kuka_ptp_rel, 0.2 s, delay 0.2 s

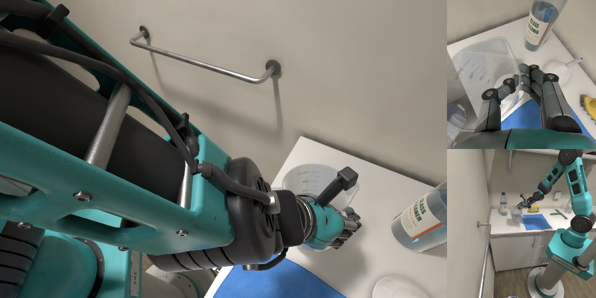R joints 10 29 132 -15 -27 59, 535 -22 175, 73 10 -67, 27 -95 16, 0, tips 0 -8 121, 19 3 122, 0 4 123, -19 4 123. Camera 354 -131 570, 4 61 -79, 98 -19 -10

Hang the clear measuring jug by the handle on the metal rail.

PTP_REL {A1 -0.65, A2 -2.73, A3 -0.52, A4 0.14, A5 5.47, A6 -7.21}
